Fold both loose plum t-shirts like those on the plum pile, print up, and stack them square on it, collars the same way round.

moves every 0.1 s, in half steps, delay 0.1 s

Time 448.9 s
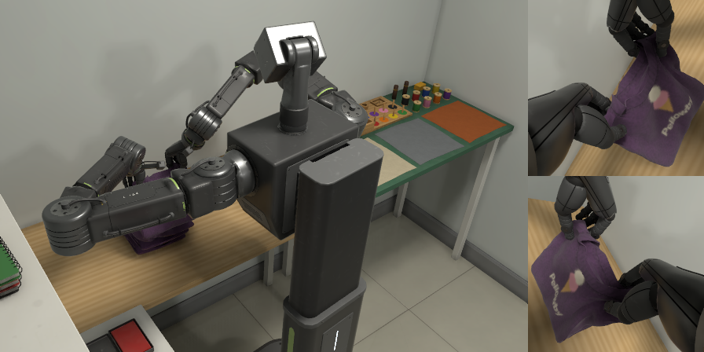C536 R451738570505600496412507546001t514535603i518549606m503549606r489542602l476544591e515670618 L426740553501600496517496402001t514464603i518450606m503451605r489457603l476455592e414691458

R498504505 L500506504499500498500
R495510512497500499500 L495514509497500499500
R488514517496500497500 L492522515496500497500
R487518520494500496500 L489526519496500495500
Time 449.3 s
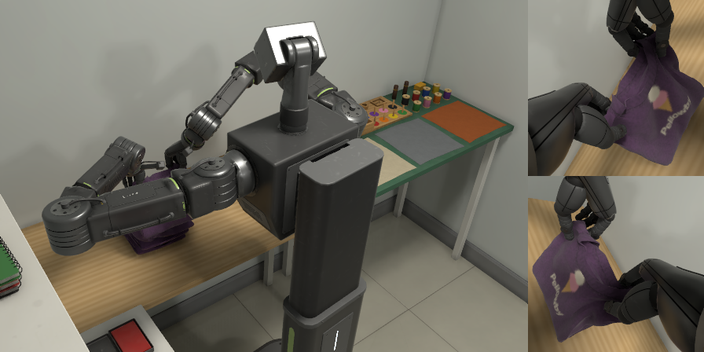C536 R450739571505600496412507546001t514535603i518549606m503549606r489542602l476544591e515670618 L426741553502600495517495402001t514464603i518450605m503451605r489457603l476455592e414691459

R486520522 L487528520496500495500
R485522523494500496500 L487528520494500496500
R483524524494500496500 L485526520494500496500
R484526526494500496500 L486526522493500495500
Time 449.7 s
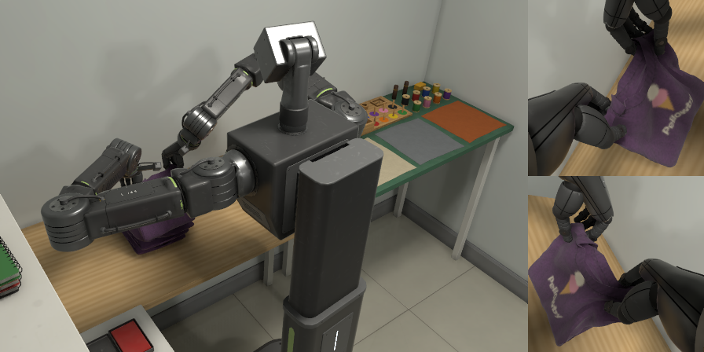C536 R447742574508599493412510546002t514535603i518549606m503549606r489542602l476544591e515673620 L424746556504600493517492402001t514464603i517450605m503451605r489457603l476455592e412692463

R484528526493500495500 L485526525493500495500
R483530528493500495500 L484526526493500495500
R483530528491500495500 L482526527491500495500
R483532528491500495500 L484526526491500495500
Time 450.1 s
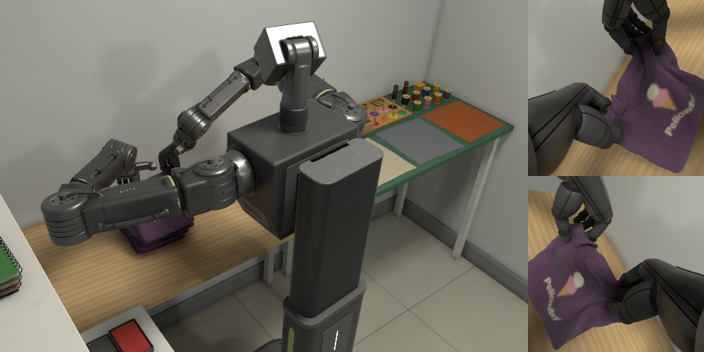C536 R445746577510599489412514546002t514535603i518549606m503549606r489542602l476544591e515677621 L421750559507599489516488402001t514464603i517450605m503451605r489457603l476455592e410694469

R483532528491500495500 L484528526491500495500
R484534526493500495500e496526500 L485528525493500495500
R484532526493500495500e495522498 L485528523493500495500
R485532525493500495500 L486528522494498496500l500501500
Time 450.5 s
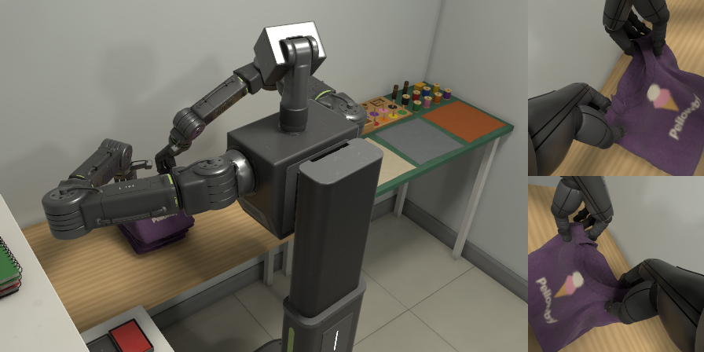C536 R441752582514598484413520545002t514535603i518549606m503549606r489542602l476544591e515681621 L418755564510598484516482403001t514464603i517450605m503451605r489457603l476455592e408695475

R485532523494500496500 L486528522494500496500
R486530522494500496500 L488528521494500496500
R488530521494500496500 L489526519494500496500
R489528519494500496500 L490524516494500496500
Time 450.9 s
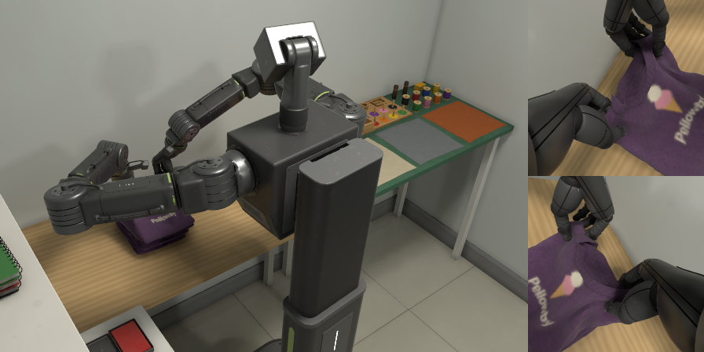C536 R439756586517597481413524544002t514535603i518549606m503549606r489542602l476544591e515685621 L416759567513597480515479404001t514464603i517450605m503451605r489457603l476455592e407697480

R491528518 L490524516
R490524516495500498500 L494522514496500497500
R495516512 L495514509
hold
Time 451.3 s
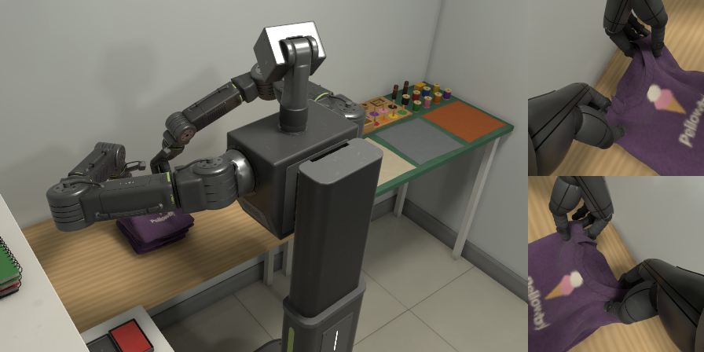C536 R437762589519596478414527543002t514535603i518549606m503549606r489542602l476544591e514689621 L414764570515596477515475404001t514464603i517450605m503451605r489457603l476455592e407699485

R501502502
hold
hold
hold
hold
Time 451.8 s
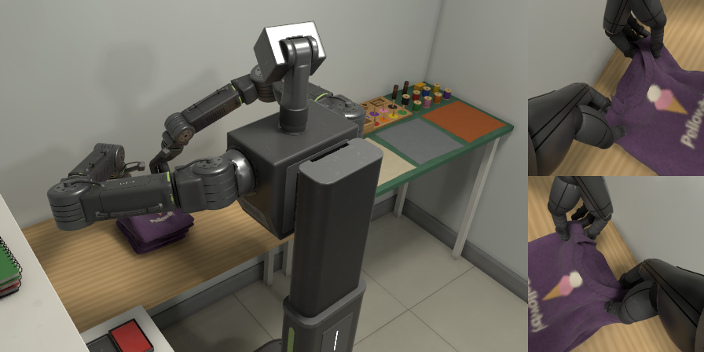C536 R436763590519595476414528543002t514535603i518549606m503549606r489542602l476544591e514690621 L413765571515596477515474404001t514464603i517450605m503451605r489457603l476455592e407699486

L503498501
R504498500
L504498503
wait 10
R499502507499500498500 L498502505497500499500
R495506513498500496500 L495506512496500497500
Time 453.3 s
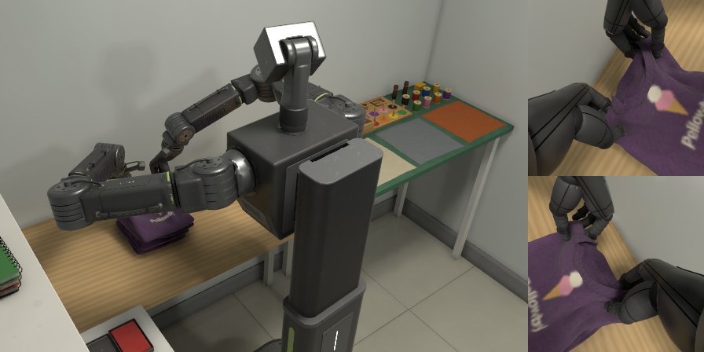C536 R436763590519595476414528543002t514535603i518549606m503549606r489542602l476544591e514690621 L413764571515596477515474404001t514464603i517451605m503451605r489457603l476455592e407700486

R492510520496500495500 L490510516494500496500
R491514522 L489512519494500496500e498502537
R491516522494500496500 L489514519494500496500
R490520520 L489516519494500496500
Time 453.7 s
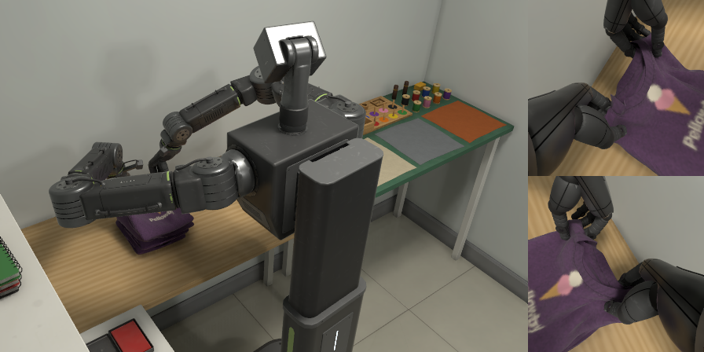C536 R435764592521594475415530542002t514535603i518549606m503549606r489542602l476544591e513692620 L412766573517595474514471405001t514464603i517451605m503451605r489457603l476455592e407700489

R491524518494502496500 L490522516494498496500
R494528514496502495500 L492526515494498496500
R495530512496500495500 L493528512494500496500
R495534509494500496500 L496528511496500495500
